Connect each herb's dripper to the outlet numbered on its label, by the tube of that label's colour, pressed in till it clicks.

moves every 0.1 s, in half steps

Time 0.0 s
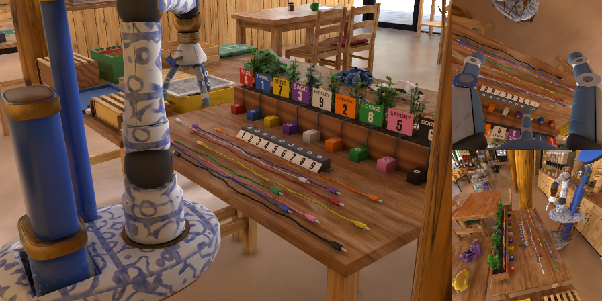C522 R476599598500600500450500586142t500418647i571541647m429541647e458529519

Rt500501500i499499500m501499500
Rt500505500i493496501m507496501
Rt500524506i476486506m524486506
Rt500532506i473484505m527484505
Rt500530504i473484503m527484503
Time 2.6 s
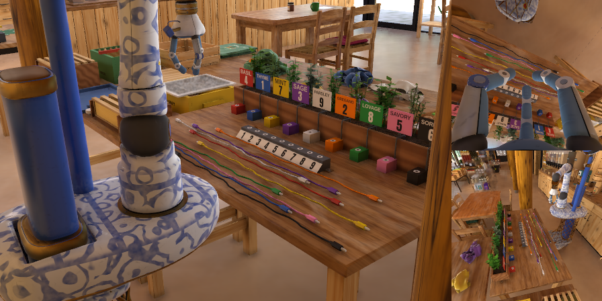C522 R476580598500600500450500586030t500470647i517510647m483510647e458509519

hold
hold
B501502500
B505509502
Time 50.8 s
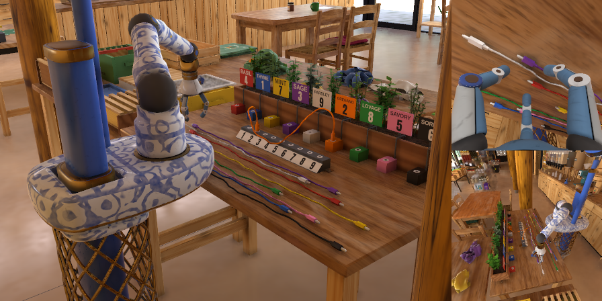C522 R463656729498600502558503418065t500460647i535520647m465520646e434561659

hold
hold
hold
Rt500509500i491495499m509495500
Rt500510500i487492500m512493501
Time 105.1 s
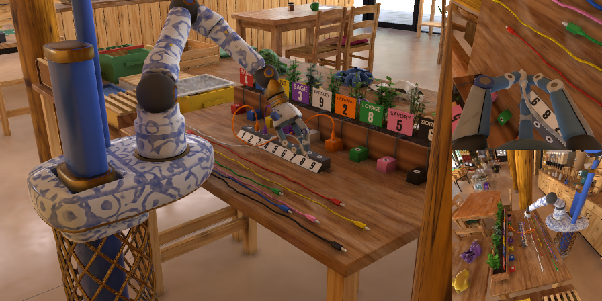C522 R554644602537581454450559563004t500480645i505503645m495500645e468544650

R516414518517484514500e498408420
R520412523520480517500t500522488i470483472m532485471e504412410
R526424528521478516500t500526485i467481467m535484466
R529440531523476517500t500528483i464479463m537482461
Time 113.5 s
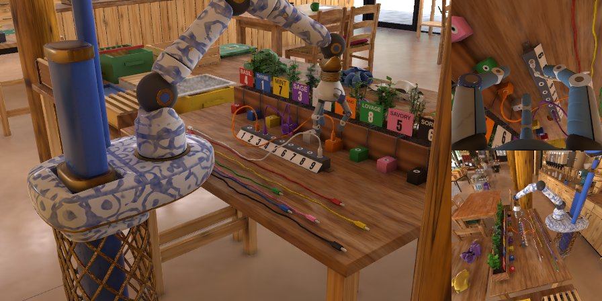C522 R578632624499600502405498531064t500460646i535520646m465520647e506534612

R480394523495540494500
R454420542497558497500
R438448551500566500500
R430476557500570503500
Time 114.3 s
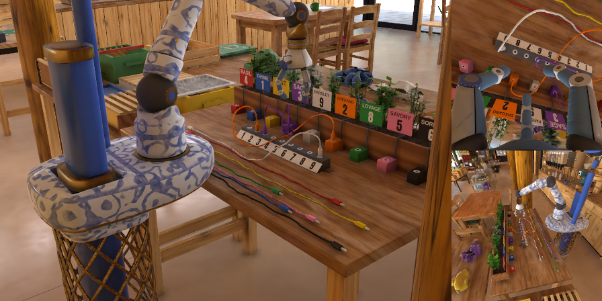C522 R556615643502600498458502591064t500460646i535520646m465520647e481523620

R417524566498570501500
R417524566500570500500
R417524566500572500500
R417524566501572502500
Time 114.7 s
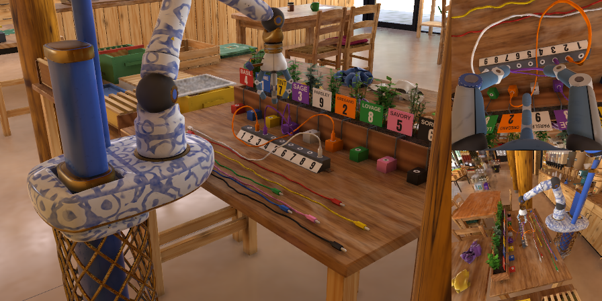C522 R536621659501600497515503599064t500460646i535520646m465520647e470523626

R417524566501570502500e451512535
R417524566500570503500e448516537
R415524567500570503500e449518536
R417524566501570502500e449520533
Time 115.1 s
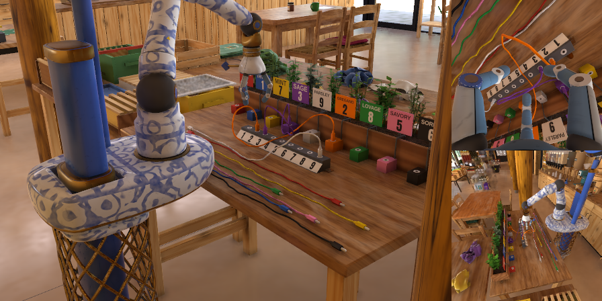C522 R518626673499600497562503579064t500460646i535520646m465520647e459526634

R419522565501570502500
R420522566501570502500
R418524568500570500500
R417524566500570500500
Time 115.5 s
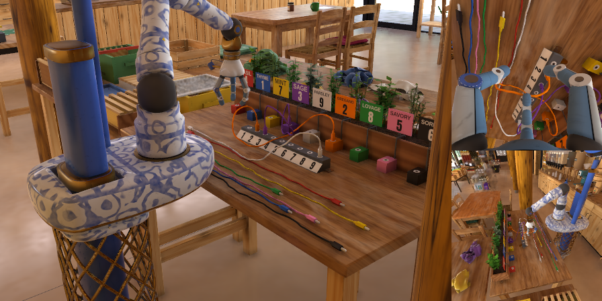C522 R501631687498600498592503539064t500460646i535520646m465520647e448531640

R416524565501570502500
R417524566503570500500e443538525
R419524565503570500500e441542527
R417524566501570502500e444546524
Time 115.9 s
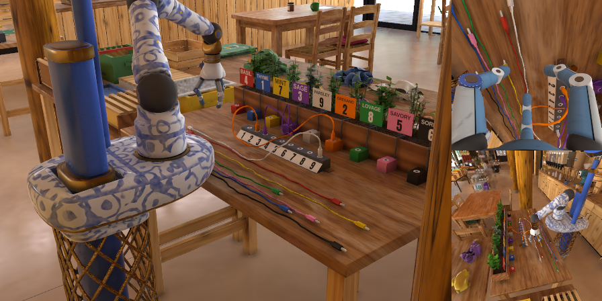C522 R484636701497600499599502489064t500460646i535520646m465520647e436539646

R419526565501570502500
R423534561501570502500
R428542557503570500500
R438552551503566500500
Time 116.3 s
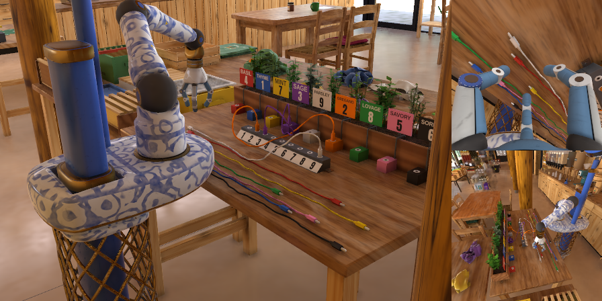C522 R467643715498600501581503441064t500460646i535520646m465520647e426550651

R449560541503560500500
R464558531501550502500
R474548522501538502500e482544513
R486530512503524500500
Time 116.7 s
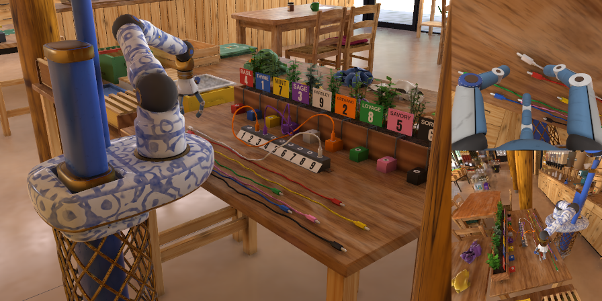C522 R459654722498600502556503418064t500460646i535520646m465520647e422561655

R493514504
R499502498500502500500
hold
hold
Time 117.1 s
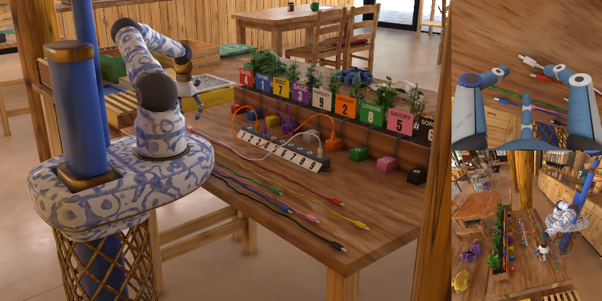C522 R457656723498600503550503414064t500460646i535520646m465520647e421563655

Rt500510500i488493501m513493501
hold
Ri487493501m513492500
Ri489494499m510494499
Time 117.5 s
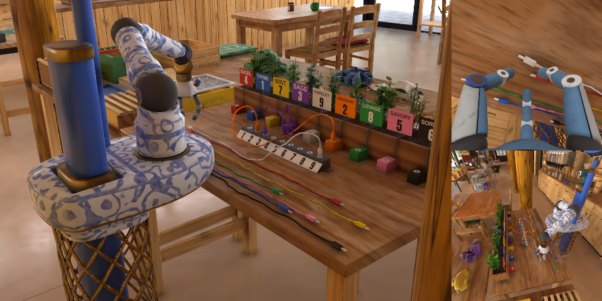C522 R458656723498600503550503414042t500469646i525514648m477514648e421563655

Rm507496499
R500500500i495497499
hold
hold
hold
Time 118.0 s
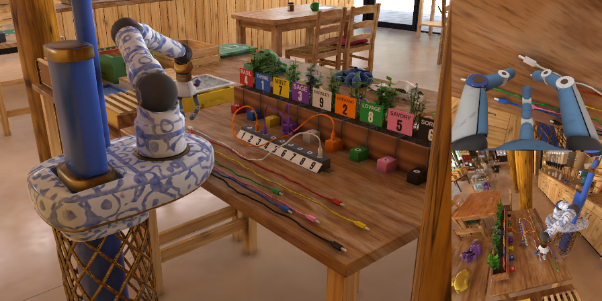C522 R457656723498600503550503414030t500469646i517510646m483510647e421563655

R508514503500498500500
R516528507500494500500
R522536510500494500500
R519534510500494500500
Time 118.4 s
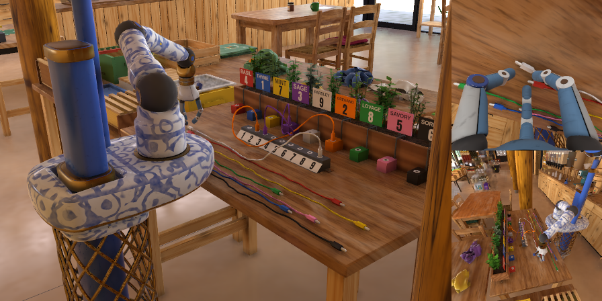C522 R460661724498600502553503415030t500469646i517510646m483510647e423566658

R510528505
R504522502
R500516500
R500512500
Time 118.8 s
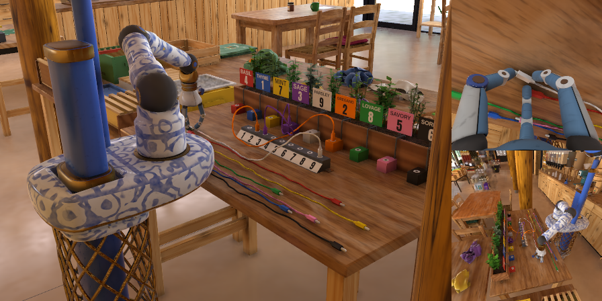C522 R462666725498600502554503416030t500469646i517510646m483510647e425570659

R500510500
R500508500t500501501
R500506497t500502501
R500506497t500502501
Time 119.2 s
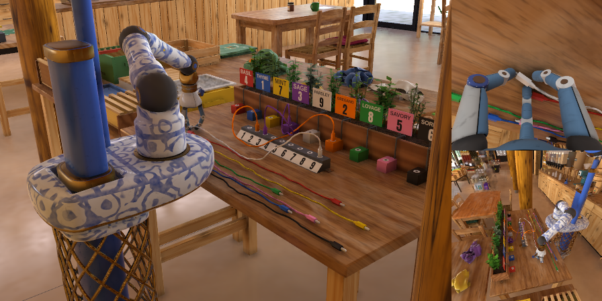C522 R462667725498600503554504416030t500470647i517510646m484510647e425570660

R500506497500500500500t500502501
hold
Rt500501500
Rt500501499i497498500m503498500
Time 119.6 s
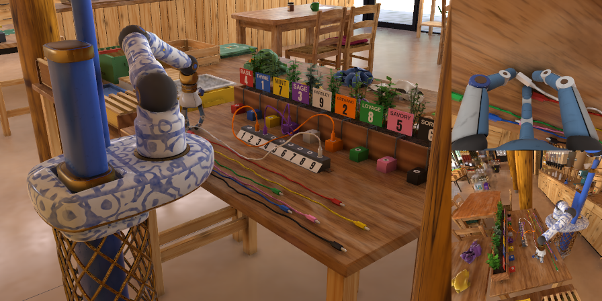C522 R461667725498600504554505416029t500471647i517510646m484510647e425569659

Rt500500498
Rm503498500
Rt500500499i497498500m504498500
R502504499m503498500
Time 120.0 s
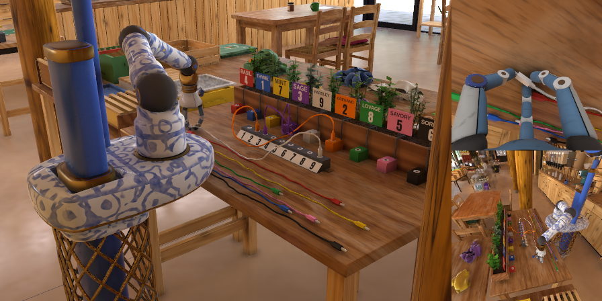C522 R462668725498600503554504416024t500470645i514507647m487507647e425570659

Rt500501501i497499500m503498500
Rt500502502i496499500m503498500
Rt500503502m504498500
Rt500503502i495499500m504498499
Ri495499498m504498498
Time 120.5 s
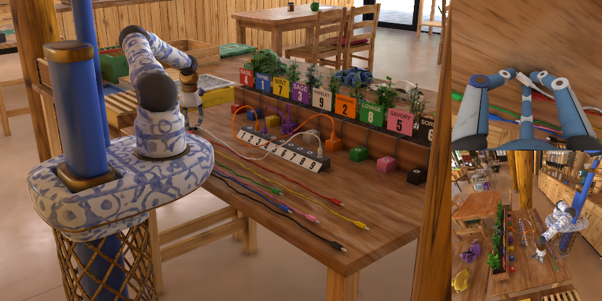C522 R462667725498600503554504416023t500471647i513507648m488507648e425569659

Rt500501500i494498497m502500498
hold
hold
hold
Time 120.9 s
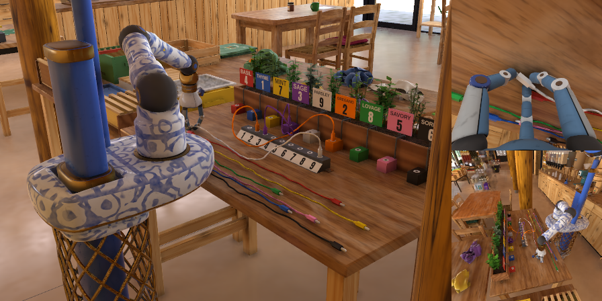C522 R462667725497600504554505416022t500471647i511508647m487507647e425569659

hold
hold
hold
hold
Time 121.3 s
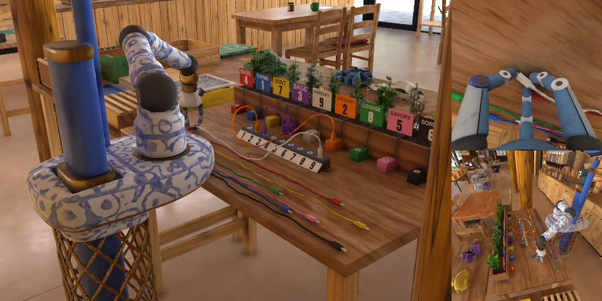C522 R462667725498600504554505416022t500471647i511508647m487508647e425569659

R502502496511500506500
R503500495524500516500
R505496493530500519500t500498499i501499499m502499499e525450489
R505494493530500519500t500497499i502499500e533452490
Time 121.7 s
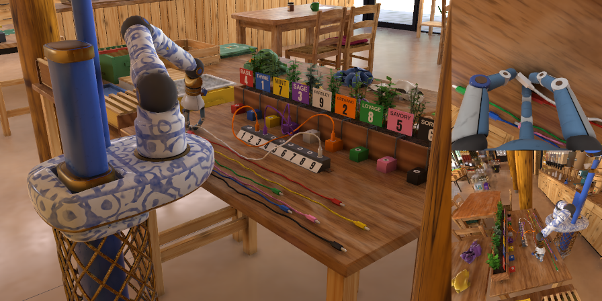C522 R462667724487597521553524419022t500471647i511506646m487507647e428562658

R503492495530500519500t500498499i503500500m503499499e542454490
R505490493531500521500i502500500m504499499e550460494
R505492493530500522500i501501500m504499499
R505494493531500521500i499502500
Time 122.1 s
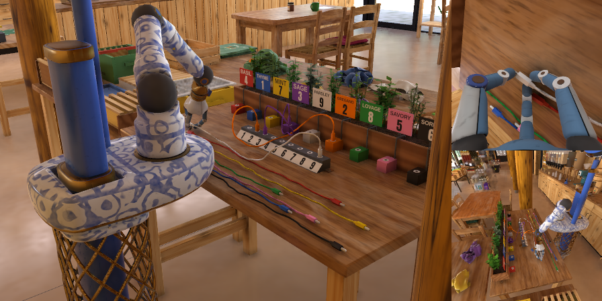C522 R462665724473587541547549427023t500469646i514507647m490506646e438554656

R503494495531500521500i496502500m501500500
R503496495531500521500i494502500m499500501
R505496496531500521500m497501501
R505496496531500521500i494499499m496501501
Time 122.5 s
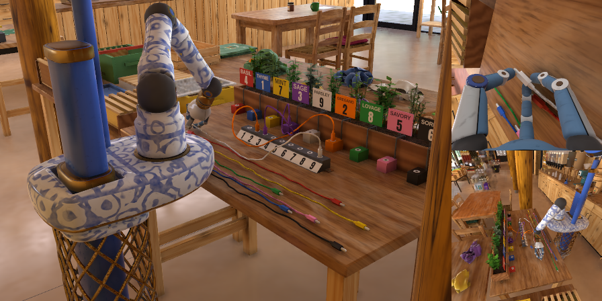C522 R462664723462571559538571440023t500469646i511509647m488507647e448553657

R503496495532498522500i496497498m496502500
R503496495530498519500i499496498e537532516
R505498496519500513500i503496499m501501499
Ri504498500m503499499
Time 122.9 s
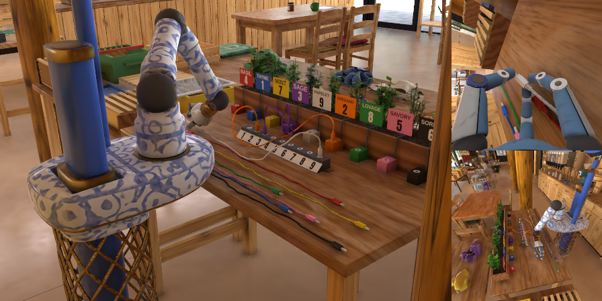C522 R463663723454555570530584454023t500469646i510505646m485508647e455558659

Ri503501501
hold
hold
Ri500501500
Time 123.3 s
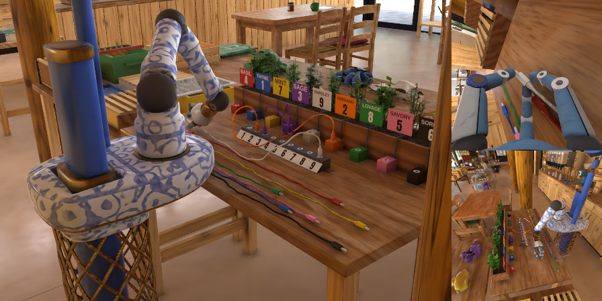C522 R463663723454555570529584454023t500469646i512506647m487507646e456558660

hold
Rt500502500i497499500m502499500
Rt500504500i495498500m504498500
hold
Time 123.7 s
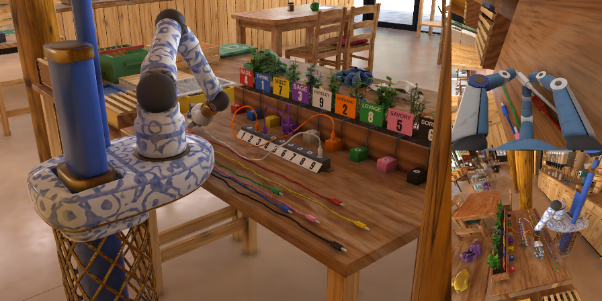C522 R463663723454555570529584454019t500472646i510505647m489507647e456558660

Rt500504501i499500500m500500499
Rt500504500m500500499
Rt500505500
Rt500505500
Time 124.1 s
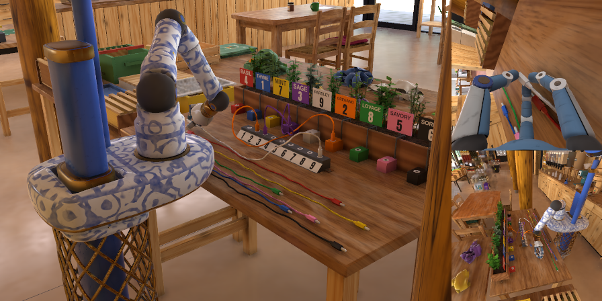C522 R463663723454555570529584454016t500477646i511506647m488507647e456558660

Rt500505500
Rt500505500
Rt500505500
Rt500501500i497499499
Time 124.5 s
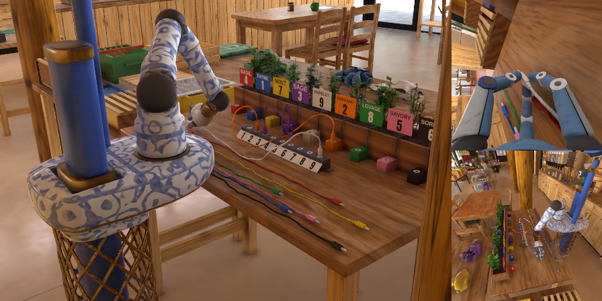C522 R463663723454555570529584454013t500482647i511506647m488507647e456558660

Rt500513493i481489487m517490489
Rt500525485i467481472m532482474
Rt500532477i461478459m539478460
R500498500i463479461m538480462
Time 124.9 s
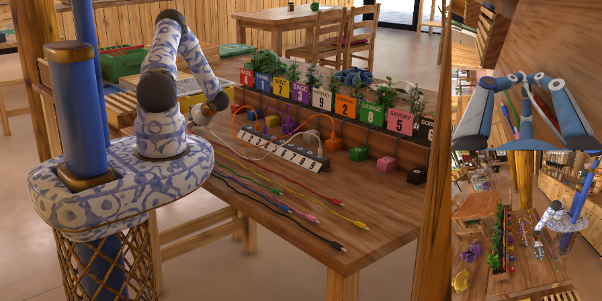C522 R463663723454555570529584454006t500485645i507504645m490504645e456558660

R500494500499500498500t500530479i463480462
R500488500497500497500
R498478501491500492500
R498468501482500489500
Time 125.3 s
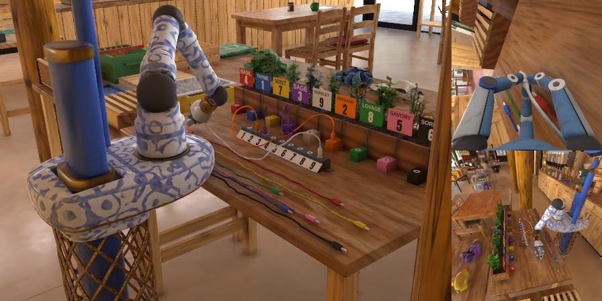C522 R463660723456560567533580450006t500485644i507504645m490505645e454555658

R497458500477500485500
R498454501476500484500
R500454503477500485500
R500460503481500487500e469466474
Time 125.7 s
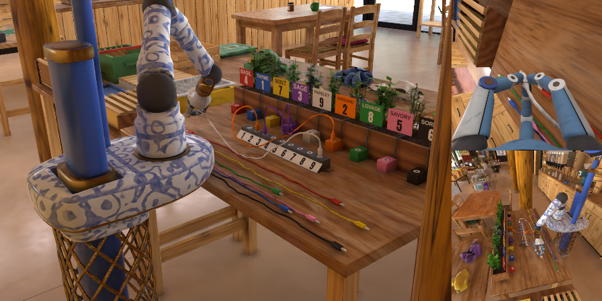C522 R463651723463574556540567438006t500485644i507504645m490505645e448544651

R500474500488500492500
R500490500
hold
hold
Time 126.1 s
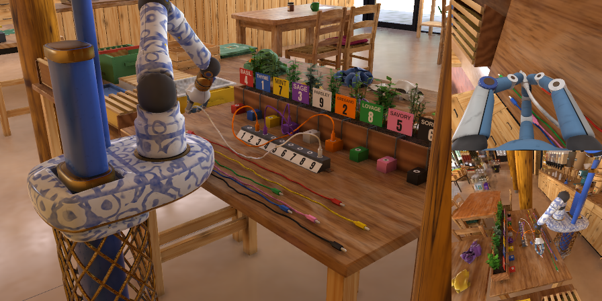C522 R463649723465577553542564435006t500485644i507504645m490505645e445542649

hold
R504484499497492497500
R511464498493484495500
R520446496489476491500
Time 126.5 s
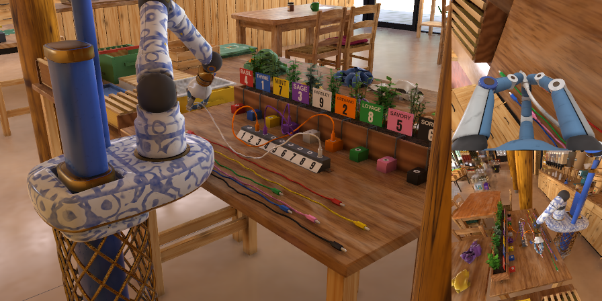C522 R464644722463580548548561437006t500485644i507504645m490505645e446540649

R525434495487472488500
R532426491484466485500e499488490
R541424489484462482500e502494496
R554432483483460480500
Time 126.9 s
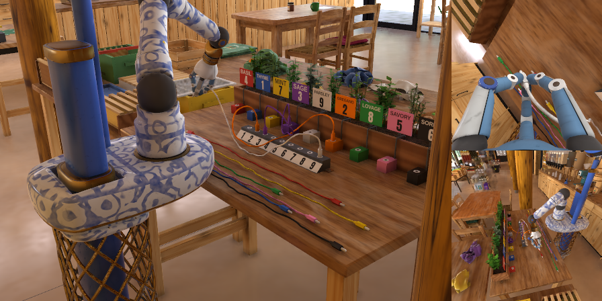C522 R471631720463587532567549444006t500485644i507504645m490505645e446537646

R567442477485460479500i463481462m538481462
R583458471487458479500
R595470466490458479500
R602480462492460478500
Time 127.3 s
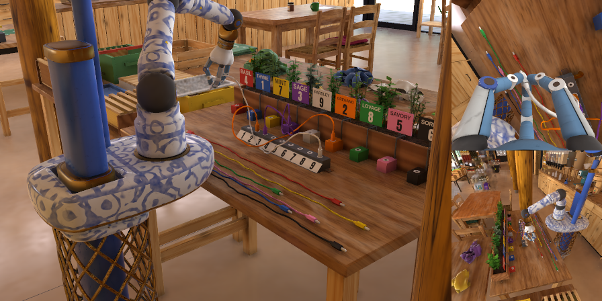C522 R487622714471595514587532463006t500485644i507504645m490505645e453539648

R608484460493460477500e536516511
R610486459495460475500
R610486459496458474500
R608486457498458476500
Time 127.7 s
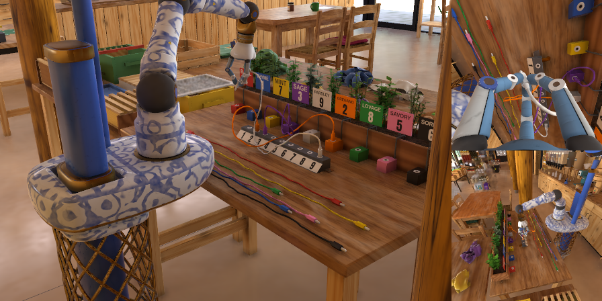C522 R514618703487599502599513494006t500485644i507504645m490505645e461541649

R607484458500460476500
R608484457502460475500
R610484456505460475500
R608486457506460476500e529492485
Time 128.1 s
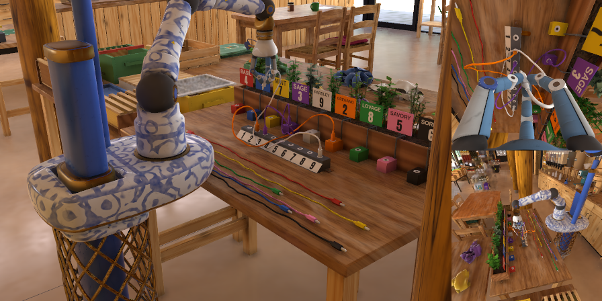C522 R537615694503600503597496524006t500485644i507504645m491505645e469539646

R608486457508460475500
R608492457509460477500t499528481m539481461
R605502457510462478500
R594534462510468481500
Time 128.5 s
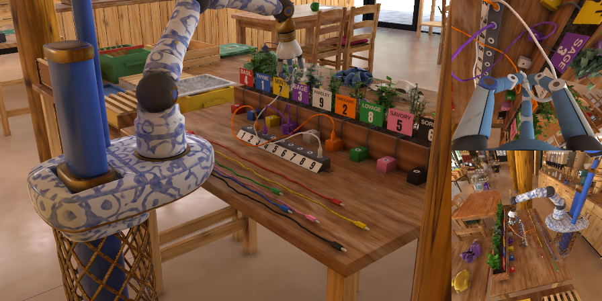C522 R560615685517598512585479549006t500485644i507504645m491505645e477537641

R576568472508478485500
R551596483505488490500
R533606493503496495500
R520602499505500496500t500529479i463479461m536479463e527542519
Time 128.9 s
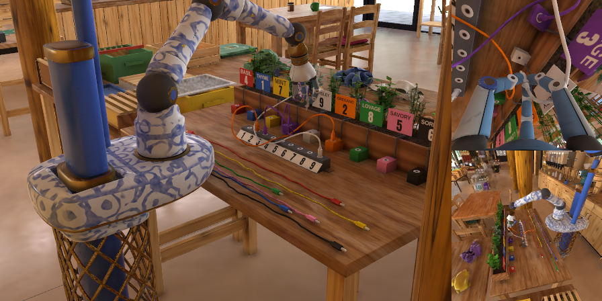C522 R571635682521596517579473555006t500485644i507504645m491505645e487543641

R515590503505500496500
R511570506505500493500
R511550506505502493500
R504528505
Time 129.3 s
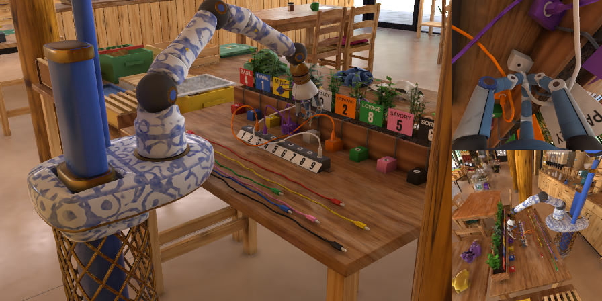C522 R574648683525595520578468554006t500485644i507504645m490505645e491550644

R503508503
hold
hold
R494506500
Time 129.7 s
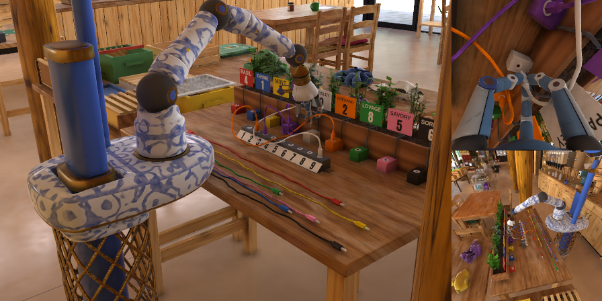C522 R574648683525595520578468554006t500485644i507504645m490505645e491550644

R492514499
R494516500
R497516500
R502512499
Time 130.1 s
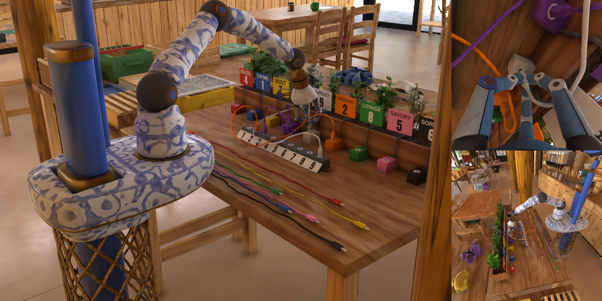C522 R572652683525595520578468554006t500485644i507504645m490505645e491551645

R504508499
R504506499
R503508500
R500508500
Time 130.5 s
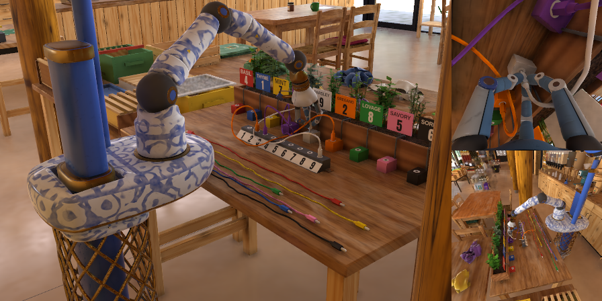C522 R573654683525595520578468554006t500485644i507504645m490505645e492552645

R500510500
R499512498
R500514500
hold
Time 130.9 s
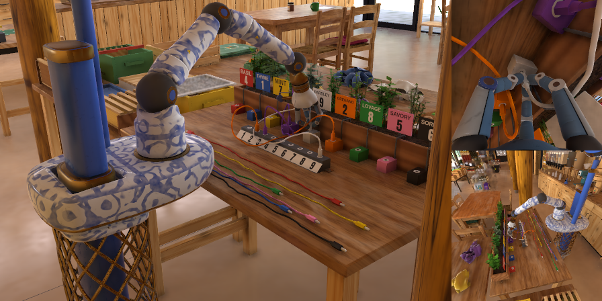C522 R573655683525595520578468554006t500486644i507504645m490505645e493553645

hold
hold
hold
hold
R497510500
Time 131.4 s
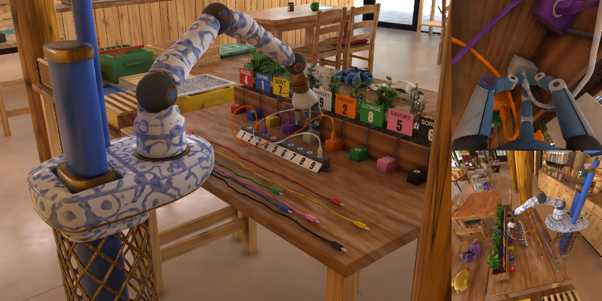C522 R573655683525595520578468554006t500486644i507504645m490505645e493553645

R499516498
R499520498
R499524498
R496528498
